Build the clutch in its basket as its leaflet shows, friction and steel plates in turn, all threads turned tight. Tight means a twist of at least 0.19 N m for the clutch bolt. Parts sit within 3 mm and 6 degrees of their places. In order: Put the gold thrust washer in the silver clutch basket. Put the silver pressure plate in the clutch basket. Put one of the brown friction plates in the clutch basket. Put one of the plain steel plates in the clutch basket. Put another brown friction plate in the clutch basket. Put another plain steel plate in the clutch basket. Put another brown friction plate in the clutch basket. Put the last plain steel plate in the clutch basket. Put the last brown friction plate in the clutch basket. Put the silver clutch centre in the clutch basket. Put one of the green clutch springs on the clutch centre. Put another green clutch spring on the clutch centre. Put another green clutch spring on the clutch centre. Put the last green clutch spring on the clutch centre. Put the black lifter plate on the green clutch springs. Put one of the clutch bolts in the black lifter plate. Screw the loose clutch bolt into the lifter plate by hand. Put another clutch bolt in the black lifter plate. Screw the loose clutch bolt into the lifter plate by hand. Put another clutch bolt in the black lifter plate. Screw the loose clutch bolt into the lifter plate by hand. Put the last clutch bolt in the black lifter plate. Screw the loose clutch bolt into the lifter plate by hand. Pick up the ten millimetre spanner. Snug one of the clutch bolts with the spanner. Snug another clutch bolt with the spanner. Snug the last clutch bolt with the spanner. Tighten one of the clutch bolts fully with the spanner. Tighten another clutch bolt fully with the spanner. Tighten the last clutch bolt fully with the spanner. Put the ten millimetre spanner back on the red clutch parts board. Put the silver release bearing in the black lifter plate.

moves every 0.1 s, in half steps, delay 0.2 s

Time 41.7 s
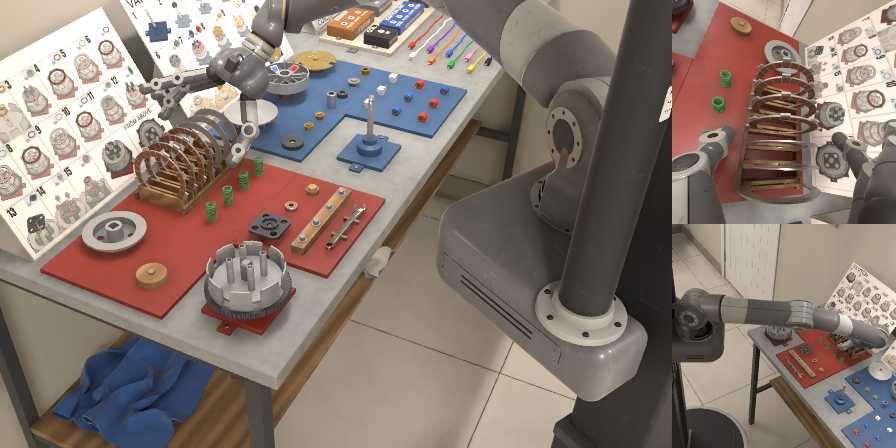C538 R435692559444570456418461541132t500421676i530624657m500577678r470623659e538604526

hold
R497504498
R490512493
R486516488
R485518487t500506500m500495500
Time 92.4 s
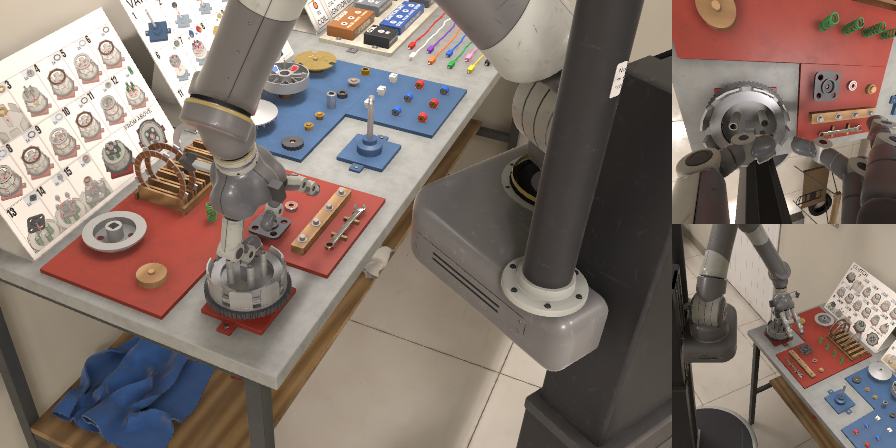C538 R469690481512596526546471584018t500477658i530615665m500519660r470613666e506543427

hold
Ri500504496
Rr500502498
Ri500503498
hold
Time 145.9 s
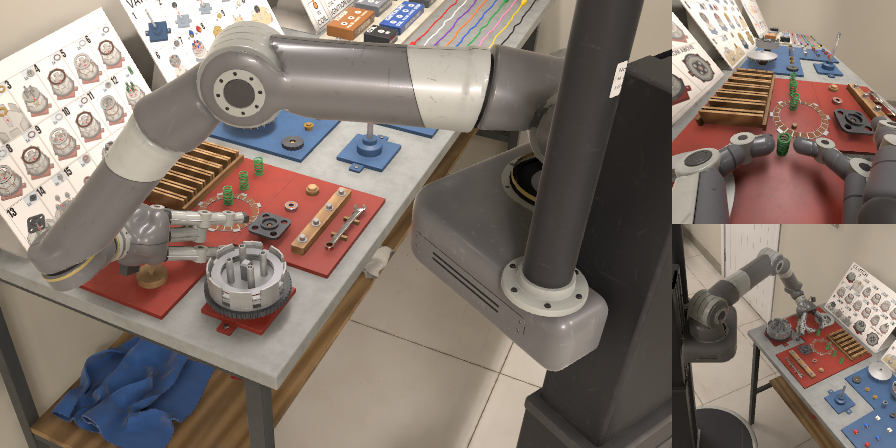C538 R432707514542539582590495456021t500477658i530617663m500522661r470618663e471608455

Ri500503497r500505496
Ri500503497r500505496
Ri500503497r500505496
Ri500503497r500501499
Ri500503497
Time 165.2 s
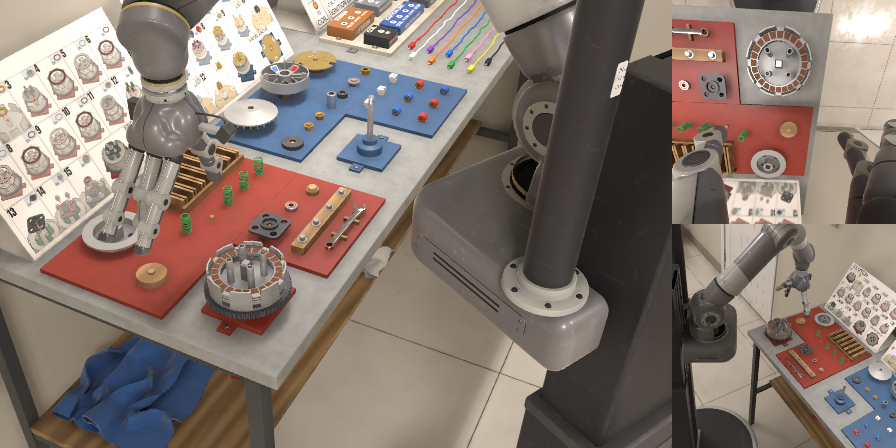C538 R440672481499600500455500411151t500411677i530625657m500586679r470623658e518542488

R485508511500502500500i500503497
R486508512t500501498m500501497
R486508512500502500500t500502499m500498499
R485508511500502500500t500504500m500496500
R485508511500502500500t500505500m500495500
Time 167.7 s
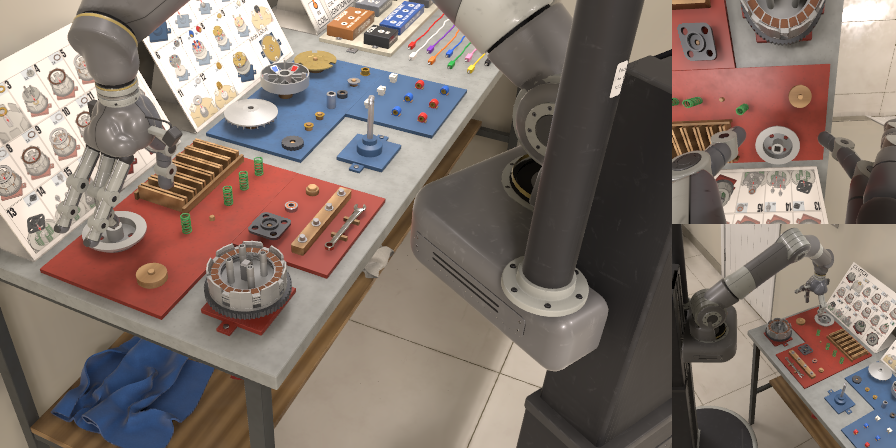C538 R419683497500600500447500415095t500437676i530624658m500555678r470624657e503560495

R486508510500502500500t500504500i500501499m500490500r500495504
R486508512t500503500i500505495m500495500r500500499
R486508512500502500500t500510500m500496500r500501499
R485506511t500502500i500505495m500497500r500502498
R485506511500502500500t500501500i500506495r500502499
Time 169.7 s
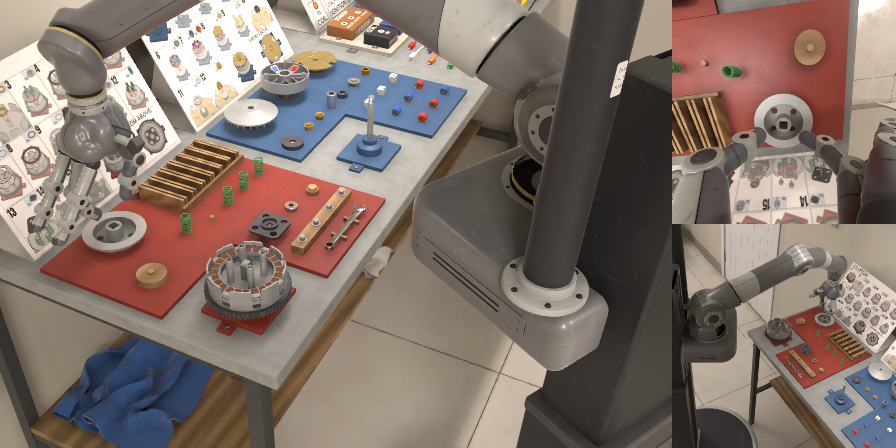C538 R404695509500600500441500419042t500464676i530622660m500530678r470619662e491581496

R500516500t500502500m500500501r500505495
Ri500504496m500501500r500503497
Rr500505496
Rt500501500
R502500501i500504496r500505496
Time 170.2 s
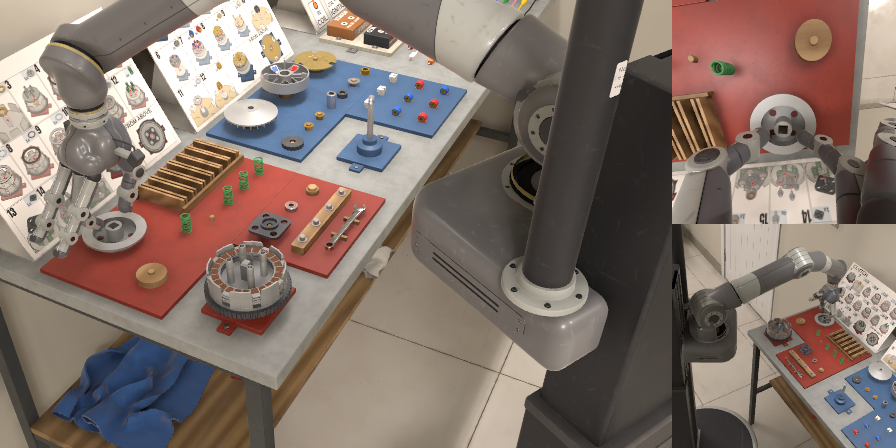C538 R403699509500600500441500419036t500468676i530622659m500528678r470619662e490585496

R502506501r500504496
R500512500i500503497r500502498
R500520500
R501524498
R501522498
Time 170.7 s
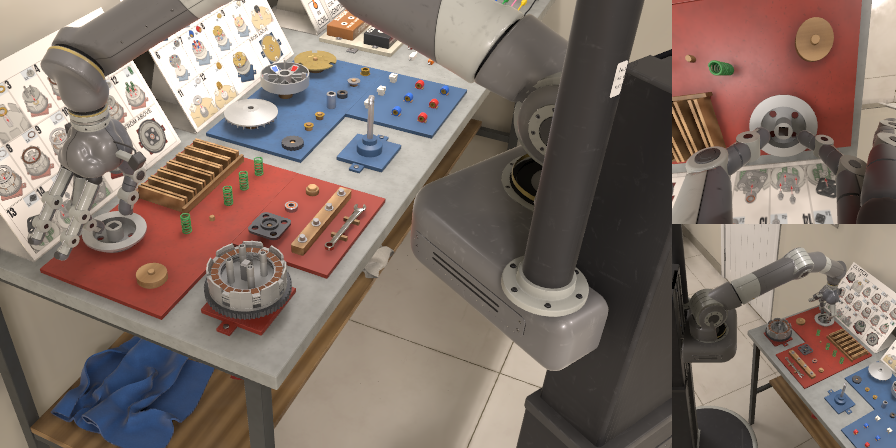C538 R403701510500600500441500419037t500469676i530622660m500529678r470625657e489586496

R500514500t500504500m500496500
R500506500t500505500
Rm500496500
Rt500505500m500496500
Rt500505500m500496500
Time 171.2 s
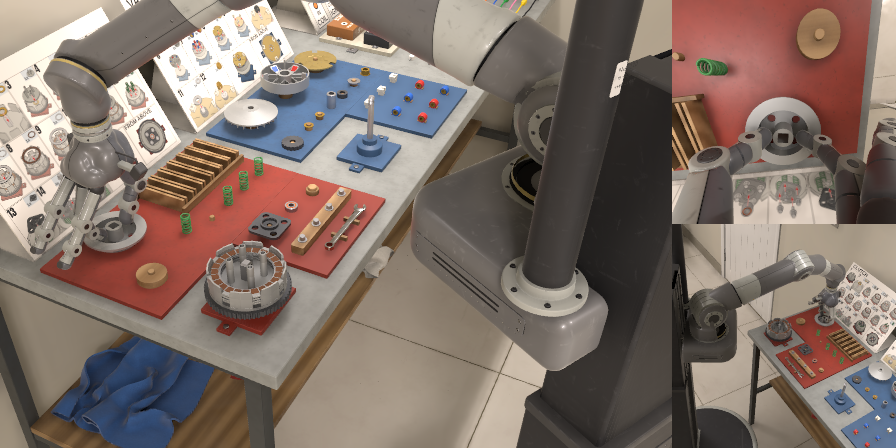C538 R403706509500600500441500419030t500472676i530621660m500526678r470625657e488588497

Rt500499500m500496500
Rt500501500m500499500
R500498500t500509497i500502498m500487495r500496503
R500488500t500519493i500498501m500475489r500493506e505496506
R500472500t500524490i500494504m500466484r500493506
R502446501i500493505r500492506
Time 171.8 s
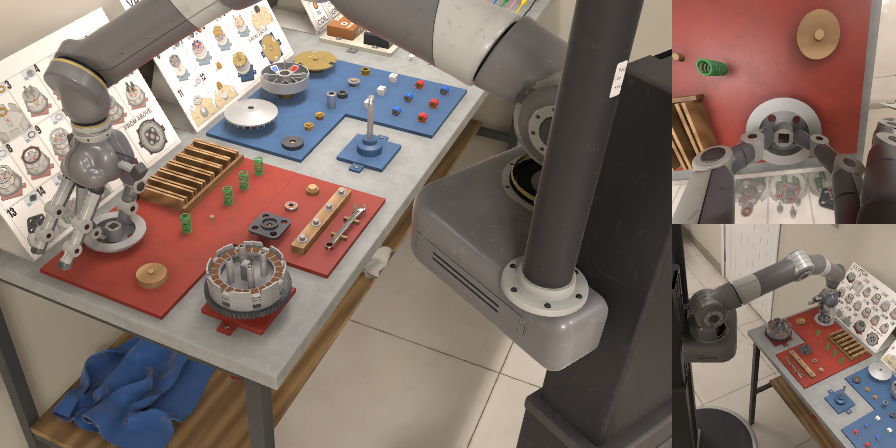C538 R403705509500600500441500419023t500475676i530620661m500522677r470623659e488588497

R504426498i500495503m500466484r500492506
R518424488t500522491i500498501r500492506
R535434478500498500500i500501499r500492505
R556454466500496500500i500503498r500492505
R573474456498494499500r500492505
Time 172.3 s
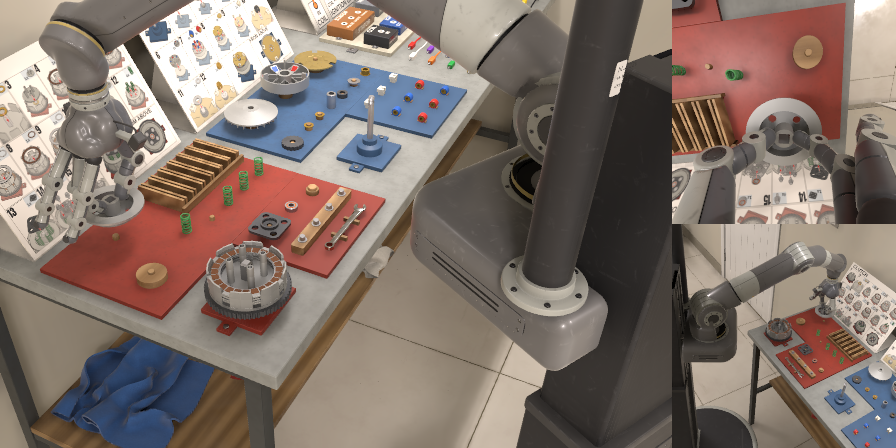C538 R406689508500600500441500419021t500477675i530605672m500521677r470611667e493578497

R583486449498492499500r500492505
R585488445498494499500r500492504
R588488445500494497500
R588490445500492497500
R588490445498492499500i500503498r500497501
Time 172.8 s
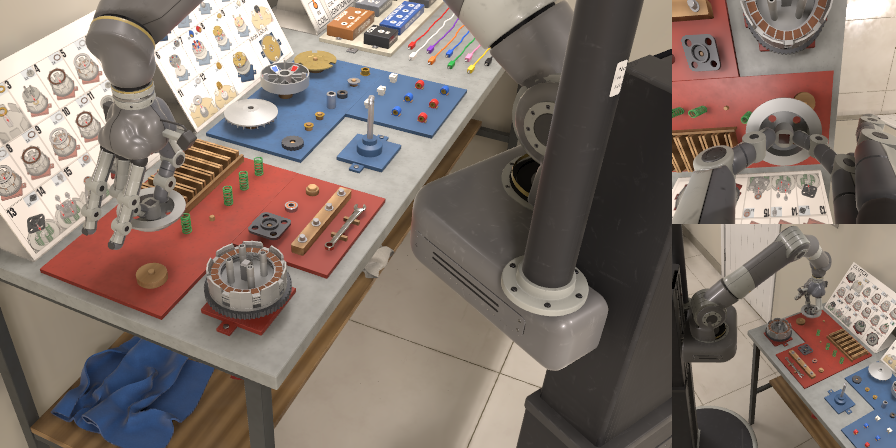C538 R427683495499600500446500416021t500477675i530605672m500521677r470599675e506557495

R588490445498494499500
R587490447500494497500
R585490445500494497500
R576494451498494499500
R565498460498494499500e530476485
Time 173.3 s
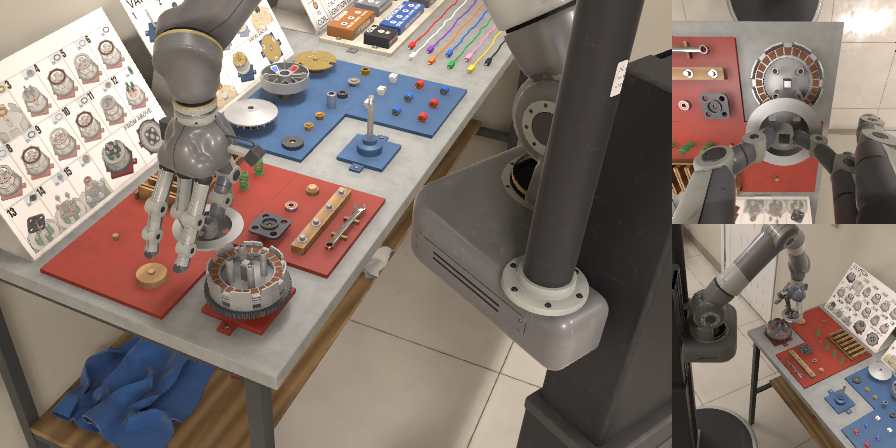C538 R452681480500600500452500412021t500477675i530605672m500521677r470595676e519542489

R539508476e513492495
R517516490e496504502
hold
R500502500
hold
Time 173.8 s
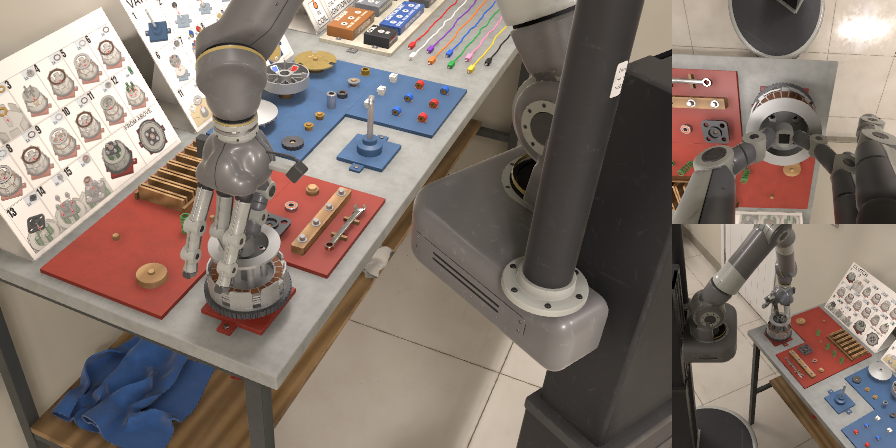C538 R464682472500600500455500411021t500477675i530605672m500521677r470595676e525536485

hold
hold
R502500501499498502500
R504500501497498500500
R502500501497498500500
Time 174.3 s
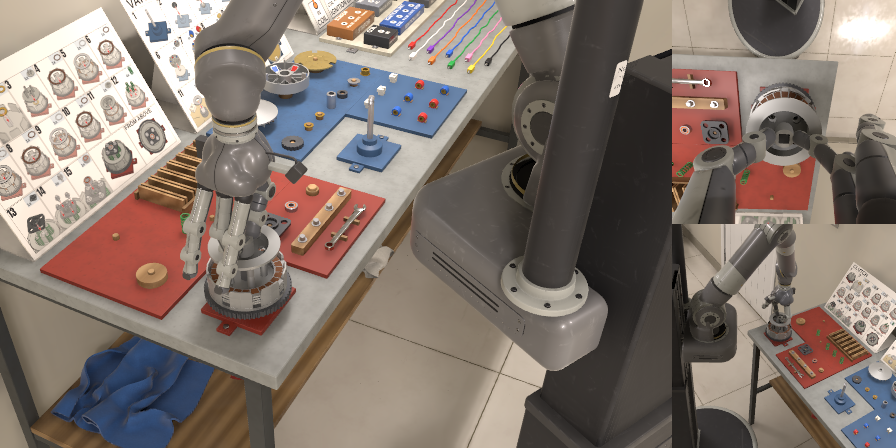C538 R464683472500600500455500411021t500477675i530605672m500521677r470595676e525536485

R500502500
R500504500
R500508500
R500510500
R500508500
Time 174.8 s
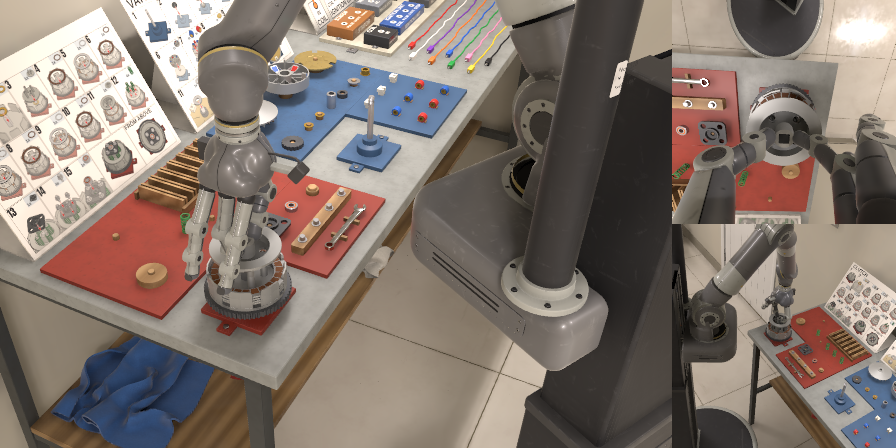C538 R464684473500600498456498410021t500477675i530605672m500521677r470595676e525537486

R500508500
R500510500
R500510500
R500508500
R501508498
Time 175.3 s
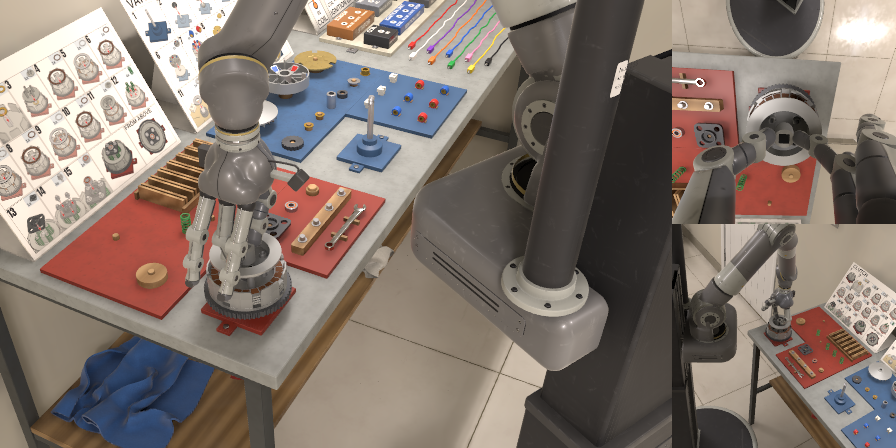C538 R464687472500600498456498410021t500477675i530605672m500521677r470595676e523538487

R501510498
R500510500
R502510501
R503508500
R501508498
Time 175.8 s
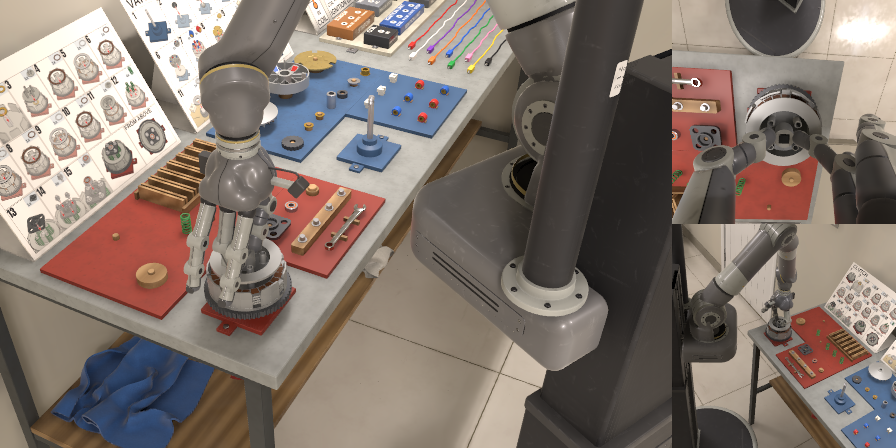C538 R464689473499600498456498410021t500477675i530605672m500521677r470595676e521540487

R501510498
R500510500
R500510500
R501510498
R501508498
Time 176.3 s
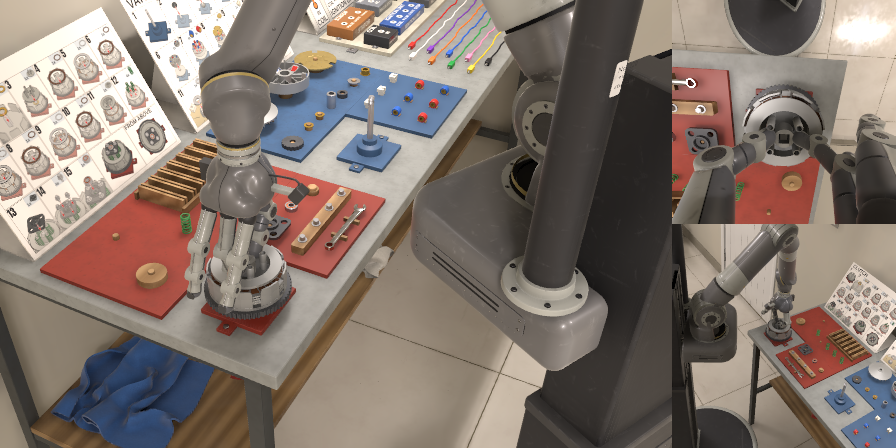C538 R464692473499600498456498410021t500477675i530605672m500521677r470595676e519541488

R503508500t500517493i500502499m500474489
R503506500t500506498i500501500m500491497
Rt500499500m500501500
R501500498t500498500m500502500
Rt500497500m500503500
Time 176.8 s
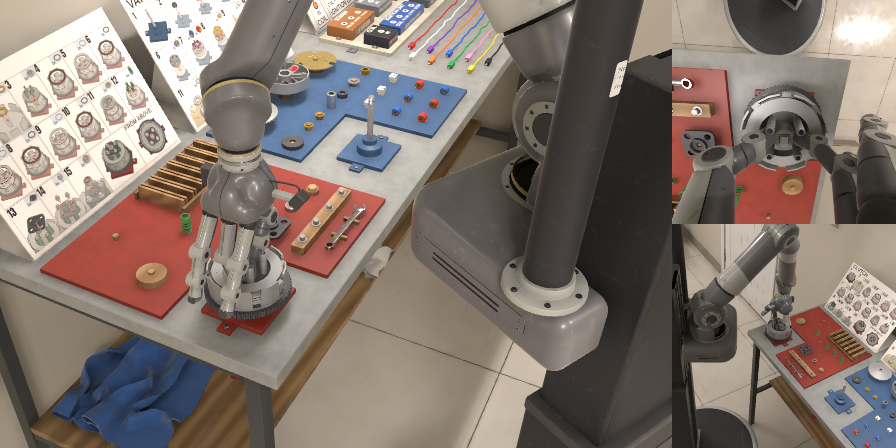C538 R464695473499600498456498410022t500476675i530606672m500522677r470595676e517543488

hold
Rt500498500i500502499r500502499
hold
hold
hold
